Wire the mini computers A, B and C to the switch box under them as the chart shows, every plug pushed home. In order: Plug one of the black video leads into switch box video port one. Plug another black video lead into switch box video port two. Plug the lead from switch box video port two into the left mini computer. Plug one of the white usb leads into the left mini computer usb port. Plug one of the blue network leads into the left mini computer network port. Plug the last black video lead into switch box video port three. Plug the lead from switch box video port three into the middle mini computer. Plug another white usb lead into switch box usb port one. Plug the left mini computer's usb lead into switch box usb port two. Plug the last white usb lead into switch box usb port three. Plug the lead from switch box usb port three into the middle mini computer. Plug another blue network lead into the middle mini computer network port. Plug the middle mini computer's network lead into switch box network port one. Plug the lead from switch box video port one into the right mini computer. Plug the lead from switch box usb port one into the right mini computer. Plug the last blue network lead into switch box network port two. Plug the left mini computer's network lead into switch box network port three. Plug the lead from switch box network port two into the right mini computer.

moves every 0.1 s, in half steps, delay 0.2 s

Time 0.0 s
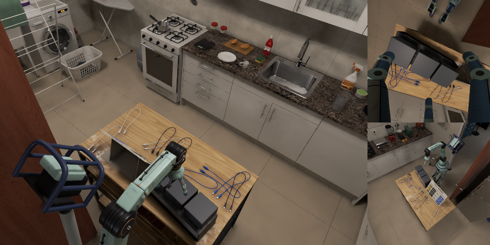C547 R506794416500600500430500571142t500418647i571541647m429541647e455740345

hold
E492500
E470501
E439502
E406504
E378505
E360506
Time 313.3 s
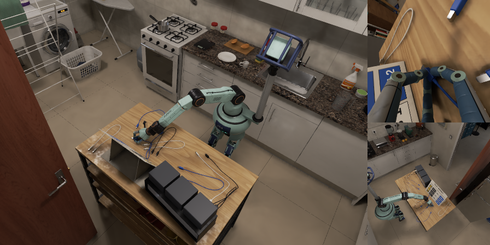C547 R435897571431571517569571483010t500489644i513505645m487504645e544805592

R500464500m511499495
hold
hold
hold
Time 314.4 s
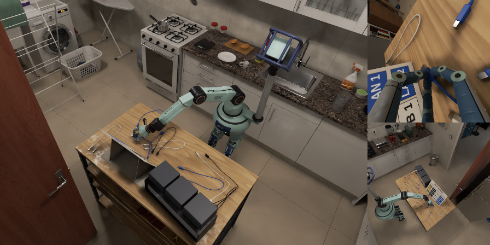C547 R435890571431571517569571483010t500490644i513505645m487504645e545800593

R501488502t500503499i487497494m513498494
R501476502500500503500t500506497i484495491m517496491
R500462500i483494491
R499454498498500504500t500504497
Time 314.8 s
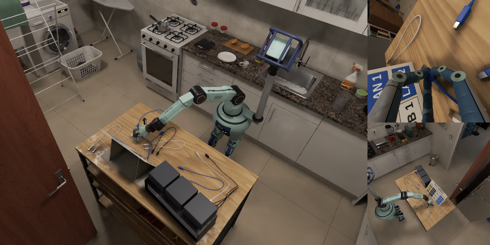C547 R435888572431571517568571483009t500490644i513505645m487504645e545799593

R499450498498500504500t500503498i484495491
R500448500498500504500
R500438500497500505500t500504498i482494490m518496490
R500426500496498508500m519495490
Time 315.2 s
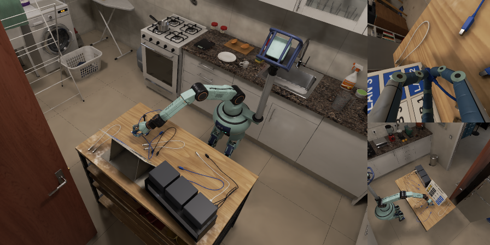C547 R435878571429569516566573482008t500491643i513505645m487504645e548793594

R501412502495498509500i481494489
R504404502495498509500
R505400503493498511500
R505400503495496512500m519496490
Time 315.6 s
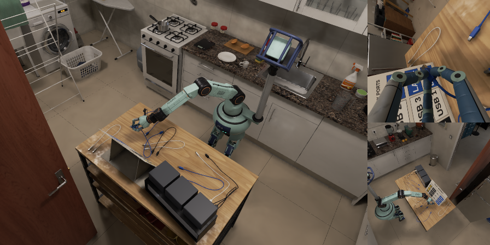C547 R435861571425565513562576480008t500491643i513505645m488504645e552784596

R504402502495496512500
R506402501493496514500
R507404502493494514500
R508400504493492514500
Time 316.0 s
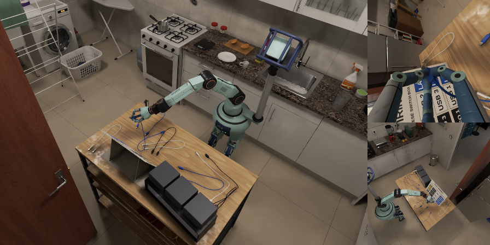C547 R436839572419558508555581478008t500491643i513505645m488504645e559772600

R508400504491490515500
R509400505491488515500m520497490
R509402505493488516500
R511404504493486516500i480495489
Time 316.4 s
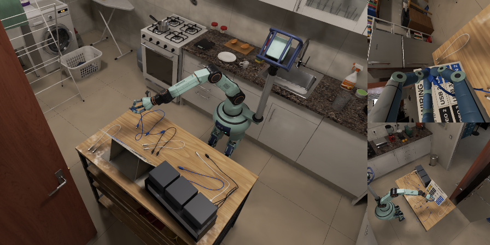C547 R437817572413549499547585476008t500491643i513505645m488504645e567762604

R512404505493484516500
R514402507493484516500t500503499
R515404506493482516500
R515406506494480518500
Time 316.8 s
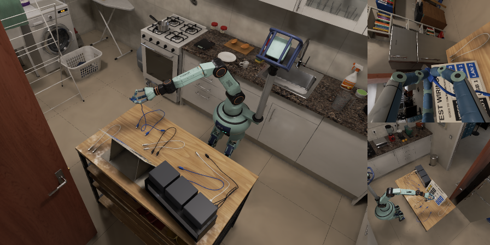C547 R439796573408537487539589476008t500492643i513505645m488505645e575754610

R516406507495478519500t500502499i481495490m519497490
R518406509495476519500i482496490m518498491
R519408508498474520500t500501499
R521404506499474521500
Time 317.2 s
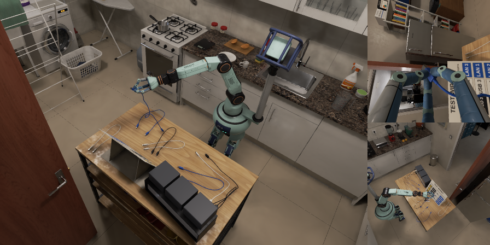C547 R443775574407524471531592478008t500492643i513505645m488505645e583748615

R524402507501472520500t500501500i482496491
R525402505501470520500i480495489m519497490
R530404501505468519500t500502499i479495488m520497489
R534412500510470515500i481496489m519497490
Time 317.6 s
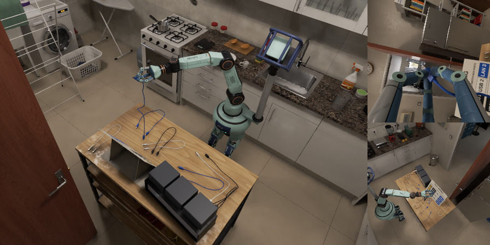C547 R447753574412510453521596483008t500491643i513505645m488505645e588745620

R541426500513472510500t500501499i482496490m518498491
R545442502515474506500
R543462511517480499500i480495489m519497490
R537478519516486494500t500502499i479495488m520496489
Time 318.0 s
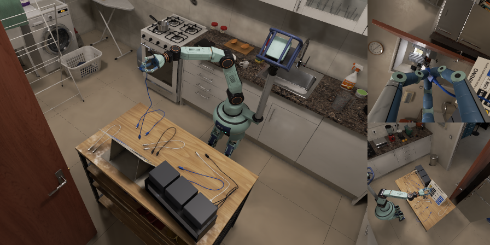C547 R456735574424507436514599494008t500491643i513505645m488505645e589744623

R528486518515490493500
R521484516515494493500i478495487
R520484515515496493500m521496488
R520484512515498493500i479495488
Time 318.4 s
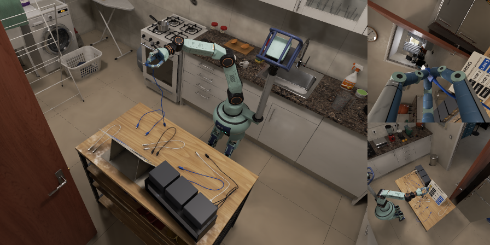C547 R463730577431517430517598507008t500491643i513505645m488505645e590743625

R519488508m520497489
R519492505504500499500
Rm521496488
Ri478495487
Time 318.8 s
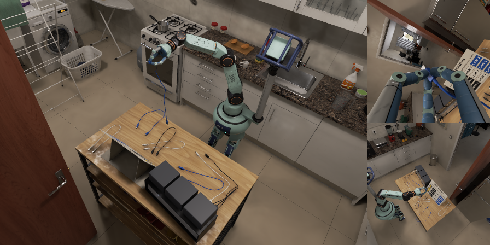C547 R467728579433525431521597515008t500491643i513505645m488505645e591743626

hold
Rm521497489
hold
hold
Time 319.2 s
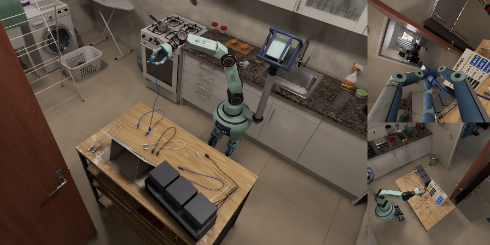C547 R468728580433526431521597516008t500491643i513505645m488505645e592742626

Rt500501500
hold
hold
Ri478496488
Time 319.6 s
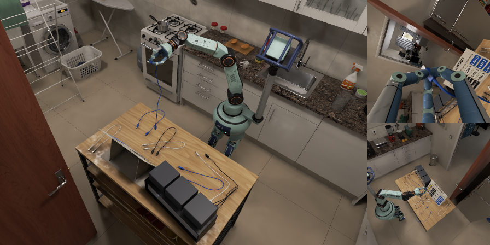C547 R468727580433526431521597516008t500491643i513505645m488505645e592742626

Ri479496488m520497489
hold
Rt500500501
Rm519498490
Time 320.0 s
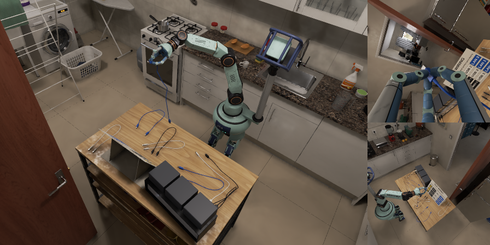C547 R468727580433526431521597516008t500491643i513505645m488505645e592742626

hold
Rt500499500i481497490m518498491
Rt500497501i482497491m517499492
Ri483498491m516499492
